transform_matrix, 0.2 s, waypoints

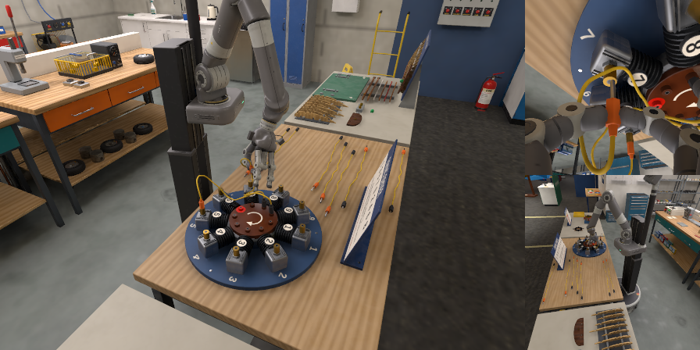R 293 -315 994, -30 -29 -91, 65 -76 3, 8, tips 0 -16 157, 30 97 175, 0 15 160, -30 97 175. Base. Camera 525 -1292 1644, -16 82 -56, 98 18 0
matrix: 0.699 0.648 -0.303 0.293 0.578 -0.761 -0.294 -0.315 -0.421 0.030 -0.906 0.994; gripper: 0.008; thumb: 0.000 -0.016 0.157; index: 0.030 0.097 0.175; middle: 0.000 0.015 0.160; ring: -0.030 0.097 0.175
base: 0.000 0.000 0.000

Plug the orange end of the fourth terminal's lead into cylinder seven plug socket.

matrix: 0.556 0.767 -0.321 0.289 0.637 -0.641 -0.429 -0.317 -0.534 0.034 -0.845 0.994; gripper: 0.000; thumb: 0.000 0.007 0.142; index: 0.030 0.096 0.176; middle: 0.000 -0.023 0.131; ring: -0.030 0.096 0.176
